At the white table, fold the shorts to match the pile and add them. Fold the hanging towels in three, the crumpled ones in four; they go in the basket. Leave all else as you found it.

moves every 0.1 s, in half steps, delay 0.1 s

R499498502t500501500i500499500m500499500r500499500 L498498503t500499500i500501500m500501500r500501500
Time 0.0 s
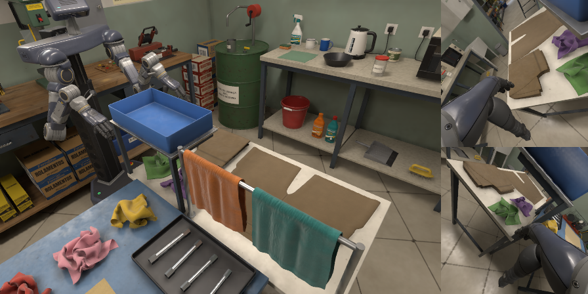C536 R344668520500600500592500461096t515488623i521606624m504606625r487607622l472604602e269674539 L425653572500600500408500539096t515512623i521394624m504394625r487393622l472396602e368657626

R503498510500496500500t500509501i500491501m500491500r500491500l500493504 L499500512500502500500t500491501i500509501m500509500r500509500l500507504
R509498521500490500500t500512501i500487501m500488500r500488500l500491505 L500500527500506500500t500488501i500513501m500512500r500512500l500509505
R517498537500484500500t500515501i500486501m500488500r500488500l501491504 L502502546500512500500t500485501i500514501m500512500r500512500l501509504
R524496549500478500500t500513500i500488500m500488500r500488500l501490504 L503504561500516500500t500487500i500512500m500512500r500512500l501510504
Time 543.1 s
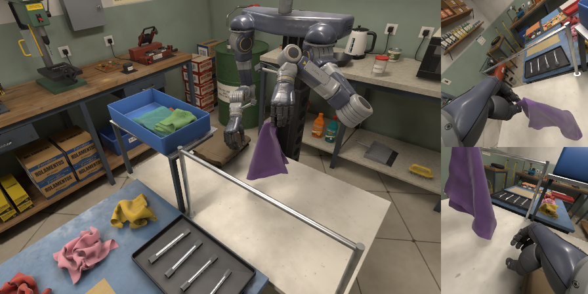C536 R511676493529589465442487419030t515525624i521569625m503569625r488569621l472571609e529660605 L539618447496599486527514595000t515462625i522446627m502450625r488453621l473451609e610610453

L488486506500470500500e478386479
L488488506500470500500e470396491
L488490506500470503500e468410497
L489490505500472503500e467430501
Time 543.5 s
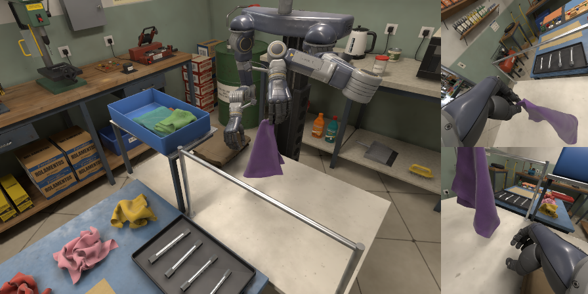C536 R511676494529589465442487419030t515525624i521569625m503569625r488569621l472571609e529660605 L536616448500599486504514599000t515462625i522447627m502450625r488453621l473451609e606584448

L492494504500478500500e474448501
L495496504500486500500e479462505
L498496503500492500500
hold
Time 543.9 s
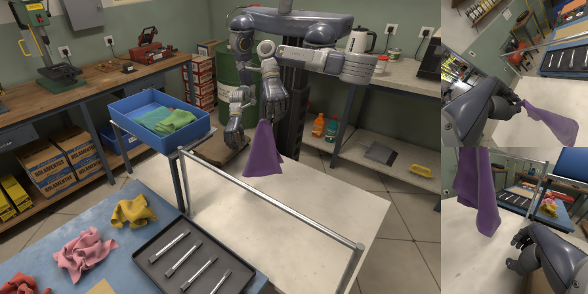C536 R511676494529589465442487419030t515525624i521569625m503569625r488569621l472571609e529660605 L534615448502599486487514598000t514462625i522447627m501450626r488453621l473451609e600572448

hold
hold
hold
hold
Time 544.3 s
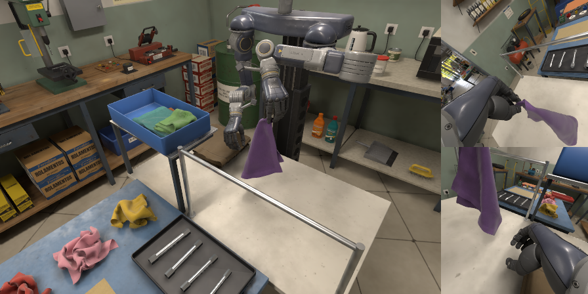C536 R511676494529589465442487419030t515525624i521569625m503569625r488569621l472571609e530660605 L534615448502599486486514598000t514462625i522447627m501450626r488453621l473451609e599571448

hold
hold
hold
hold
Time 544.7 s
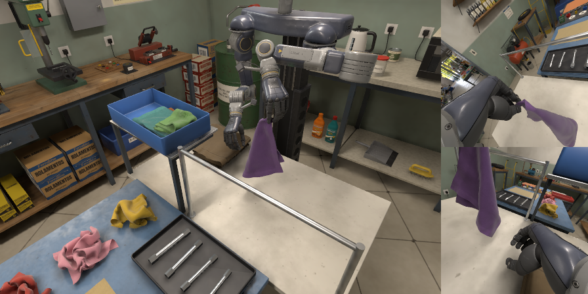C536 R511676494529589465442487419030t515525624i521569625m503569625r488569621l472571609e530660605 L534615448502599486486514598000t514462625i522447627m501450626r488453621l473451609e599572448

hold
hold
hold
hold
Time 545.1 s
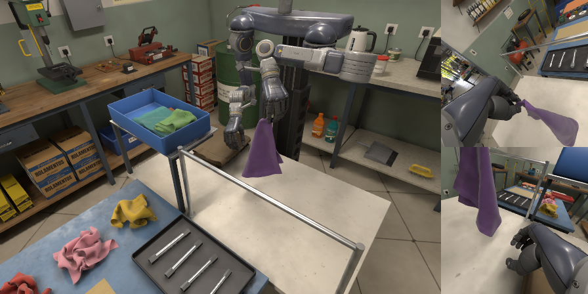C536 R511676494529589465442487419030t515525624i521569625m503569625r488569621l472571609e529660605 L534615448502599486486514598000t514462625i522447627m501450626r488453621l473451609e599572448

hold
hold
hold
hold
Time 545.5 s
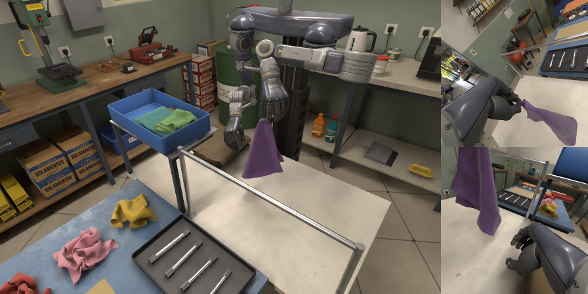C536 R511676494529589465442487419030t515525624i521569625m503569625r488569621l472571609e529660605 L534615448502599486486514598000t514462625i522447627m501450626r488453621l473451609e599572448

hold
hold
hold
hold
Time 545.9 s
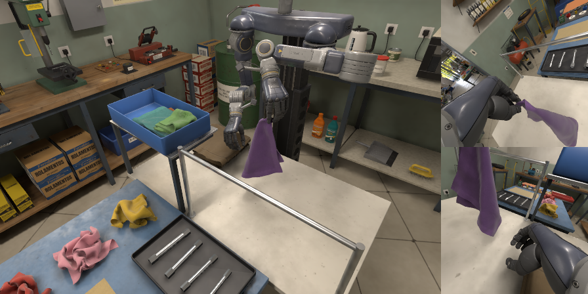C536 R511676494529589465442487419030t515525624i521569625m503569625r488569621l472571609e529660605 L534615448502599486486514598000t514462625i522447627m501450626r488453621l473451609e599572448

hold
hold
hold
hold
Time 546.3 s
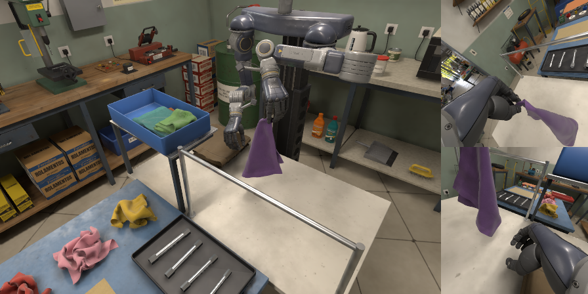C536 R511676494529589465442487419030t515525624i521569625m503569625r488569621l472571609e529660605 L534615448502599486486514598000t514462625i522447627m501450626r488453621l473451609e599572448

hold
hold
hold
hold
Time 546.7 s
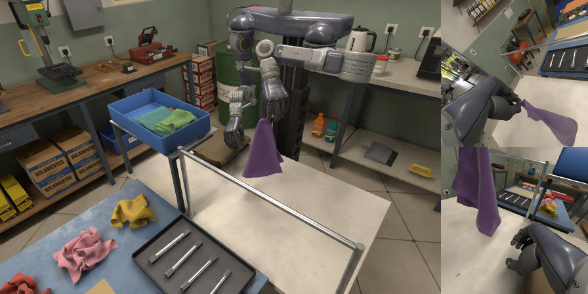C536 R511676494529589465442487419030t515525624i521569625m503569625r488569621l472571609e529660605 L534615448502599486486514598000t514462625i522447627m501450626r488453621l473451609e599572448

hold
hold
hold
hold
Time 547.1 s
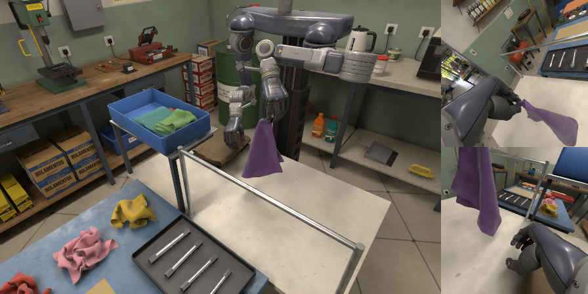C536 R511676494529589465442487419030t515525624i521569625m503569625r488569621l472571609e529660605 L534615448502599486486514598000t514462625i522447627m501450626r488453621l473451609e599572448

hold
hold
L502500501497506500500
L504500498496512499500e514508501
L507500497492518497500
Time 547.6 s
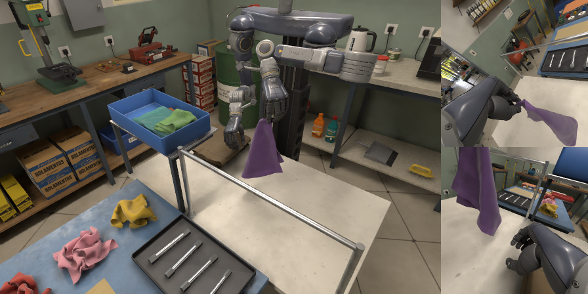C536 R511676494529589465442487419030t515525624i521569625m503569625r488569621l472571609e530660605 L534615448502599486488515598000t514462625i522447627m501450626r488453621l473451609e600572448

L508500496491524496500e529516501
L506500495489528495500
L506500495489528495500
L507500493489524492500
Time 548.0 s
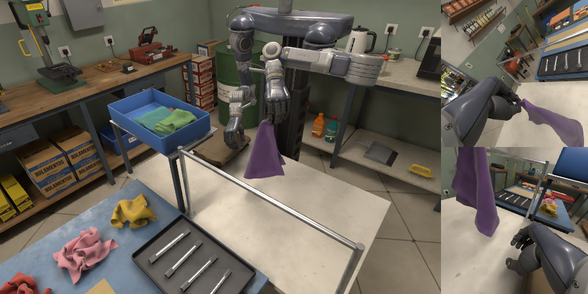C536 R511676494529589465442487419030t515525624i521569625m503569625r488569621l472571609e530660605 L536616446502598479505521598000t515462625i522447627m501450626r488453621l473451609e606574449

L507502493490522490500e525506506
L506502495488518489500e518506503
L508500496489514487500e510500503
L506500495491512486500e503498502
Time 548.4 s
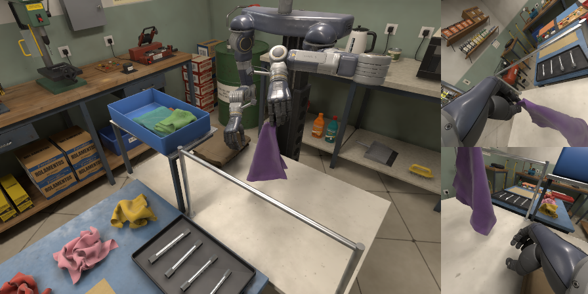C536 R511676494529589465442487419030t515525624i521569625m503569625r488569621l472571609e529660605 L537616444504595471523528593000t515462625i522446627m501449626r488453621l473451609e612574450

L506500495489512485500e502498501
L506500495488512482500e497494500
L507500497490510480500e494496498
L505502496490510480500
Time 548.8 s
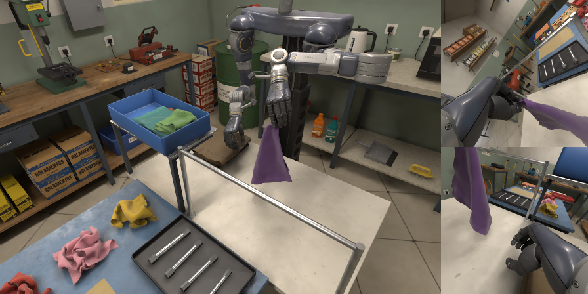C536 R511676494529589465442487419030t515525624i521569625m503569625r488569621l472571609e529660605 L539616441513592462535531588000t515462625i522446627m501449626r488453621l473451609e612574450

L506500495491510479500e491502499
L506500495490508476500e482500497
L505502496489508475500e479500495
L505502496490508473500
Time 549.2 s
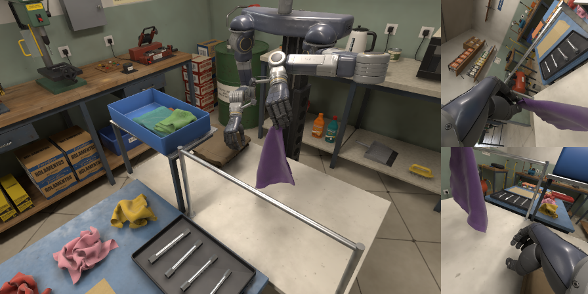C536 R511676494529589465442487419030t515525624i521569625m503569625r488569621l472571609e529660605 L541617439525586455546531583000t516462625i522446627m501449626r488453621l473451609e610573450

L505502496491506471500e476498495
L505502496490506470500
L505502496489504467500e470500493
L505502496489504467500
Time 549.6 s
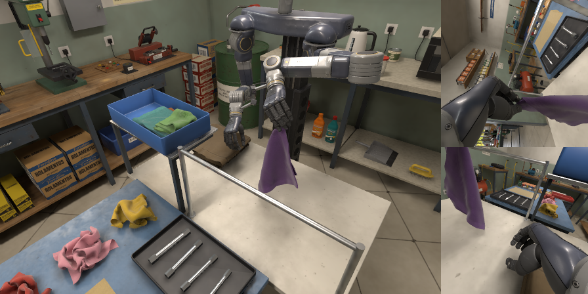C536 R511676494529589465442487419030t515525624i521569625m503569625r488569621l472571609e530660605 L543617438540575447557526578000t516462625i522446627m501449626r488453621l473451609e605572449

L505502496489504467500
L505502496487502466500
L505504496489500467500
L504502498492500474500
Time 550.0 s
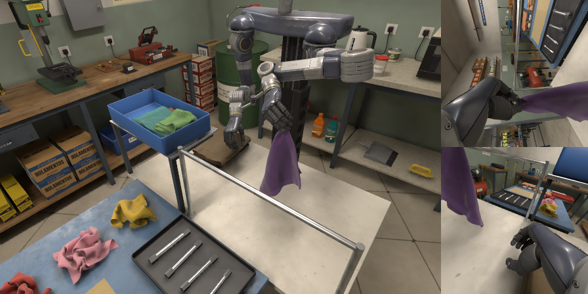C536 R511676494529589465442487419030t515525624i521569625m503569625r488569621l472571609e529660605 L544617436555558440564517575000t516462625i522446627m501449626r488453621l473451609e597570449

L503500500494500481500e475478504
L502500501497500490500
hold
hold
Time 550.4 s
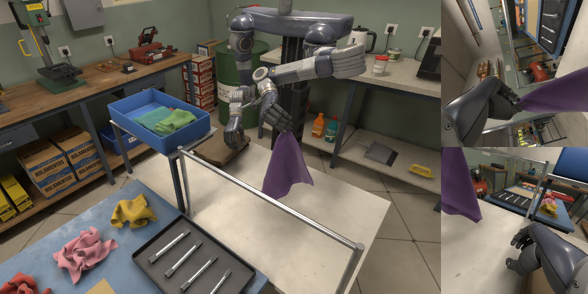C536 R511676494529589465442487419030t515525624i521569625m503569625r488569621l472571609e529660605 L545617435563546438566511575000t516462625i522446627m501450626r488453621l473451609e592567449

hold
hold
hold
hold
